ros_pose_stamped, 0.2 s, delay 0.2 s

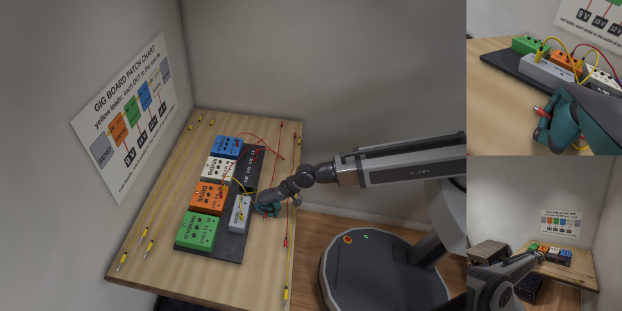R 621 165 2, -3 28 -96, 99 11 0, 0, tips 18 36 101, 19 59 101, 7 34 83, -8 30 75, -17 31 66. Base. Camera 541 708 902, 24 -65 -72, -94 -34 -1
pose: {position: {x: 0.6207, y: 0.1654, z: 0.0023}, orientation: {x: -0.660, y: -0.738, z: -0.093, w: 0.105}}
gripper: {position: 0.0000}
thumb: {thumb_x: 0.0183, thumb_y: 0.0359, thumb_z: 0.1011}
index: {index_x: 0.0192, index_y: 0.0586, index_z: 0.1014}
middle: {middle_x: 0.0065, middle_y: 0.0344, middle_z: 0.0829}
ring: {ring_x: -0.0082, ring_y: 0.0302, ring_z: 0.0749}
little: {little_x: -0.0169, little_y: 0.0311, little_z: 0.0663}
base: {forward: 0.0000, left: 0.0000, turn_left: 0.000}

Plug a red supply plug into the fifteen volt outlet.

pose: {position: {x: 0.6211, y: 0.1655, z: 0.0027}, orientation: {x: -0.660, y: -0.738, z: -0.093, w: 0.104}}
gripper: {position: 0.0095}
thumb: {thumb_x: 0.0172, thumb_y: 0.0277, thumb_z: 0.1046}
index: {index_x: 0.0177, index_y: 0.0688, index_z: 0.1065}
middle: {middle_x: 0.0056, middle_y: 0.0377, middle_z: 0.0882}
ring: {ring_x: -0.0083, ring_y: 0.0315, ring_z: 0.0776}
little: {little_x: -0.0174, little_y: 0.0327, little_z: 0.0699}
base: {forward: -0.0001, left: -0.0002, turn_left: 0.000}
